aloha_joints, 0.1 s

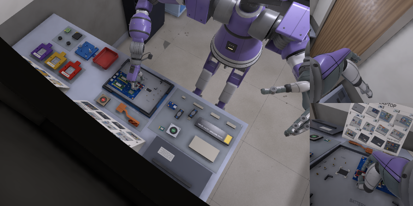R joints 10 78 -29 106 64 -19 33, 398 -337 16, 2 33 -94, 100 0 3, 8, tips 18 30 107, 18 63 109, 6 45 63, -10 43 56. L joints 85 49 -12 128 42 -101 120, 486 247 576, 79 -56 -24, -56 -82 5, 96, tips 15 12 123, 21 -106 124, 4 -106 125, -13 -107 122. Torso joints 501. Base. Camera 848 133 1089, -35 -28 -90, -58 81 -3
[1.475, 0.849, -0.217, 2.243, 0.735, -1.768, 2.089, 1.00, 0.015, 0.012, 0.123, 0.021, -0.106, 0.124, 0.004, -0.106, 0.125, -0.013, -0.107, 0.122, 0.182, 1.366, -0.508, 1.850, 1.116, -0.326, 0.576, 0.09, 0.018, 0.030, 0.107, 0.018, 0.063, 0.109, 0.006, 0.045, 0.063, -0.010, 0.043, 0.056, 0.501, 0.000, 0.000, 0.000]

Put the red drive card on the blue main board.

[1.475, 0.849, -0.217, 2.243, 0.735, -1.768, 2.089, 1.00, 0.015, 0.012, 0.123, 0.021, -0.106, 0.124, 0.004, -0.106, 0.125, -0.013, -0.107, 0.122, 0.177, 1.377, -0.503, 1.859, 1.116, -0.324, 0.585, 0.12, 0.018, 0.028, 0.107, 0.018, 0.064, 0.109, 0.006, 0.045, 0.063, -0.010, 0.043, 0.056, 0.501, 0.000, 0.000, 0.000]
